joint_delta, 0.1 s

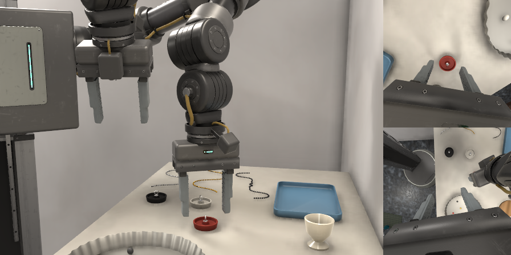R joints 121 -20 -108 66 -62 53 -141, 441 165 209, -25 16 -96, 54 84 0, 65. L joints -62 146 42 113 -53 10 142, 491 298 38, 0 1 -100, -34 -94 -1, 64. Torso joints 637. Camera 1077 -74 298, -85 50 -17, 51 86 -1

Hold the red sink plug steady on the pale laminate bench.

R437500530479511451574500 L562455483541480521452500
